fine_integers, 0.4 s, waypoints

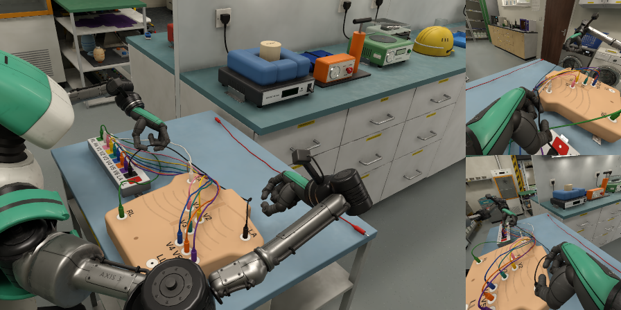R 530 -323 1000, -52 45 -73, 65 76 0, 5, tips 18 33 106, 18 61 108, 6 44 74, -10 40 66, -21 39 59. L 450 66 945, -39 -56 -73, -82 58 -1, 6, tips 18 -32 106, 18 -62 108, 7 -43 74, -10 -40 66, -22 -39 59. Base. Camera 95 -792 1523, 51 68 -53, 82 -57 5
52971,-32292,99989,-8290,-22631,-3331,509,1765,3255,10612,1822,6139,10770,632,4389,7395,-992,4041,6582,-2121,3887,5941,44996,6613,94502,11189,-21745,4527,612,1775,-3168,10614,1790,-6220,10793,655,-4340,7399,-968,-4011,6632,-2152,-3862,5942,0,0,0

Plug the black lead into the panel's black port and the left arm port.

53227,-32341,99911,-8340,-22726,-3254,468,1751,3237,10615,1793,6069,10695,629,4351,7374,-998,4041,6532,-2099,3874,5895,45301,7054,94634,11185,-21749,4520,1204,1661,-2575,10715,1690,-6720,10793,651,-4330,7398,-967,-4001,6586,-2105,-3883,5874,-4,5,5
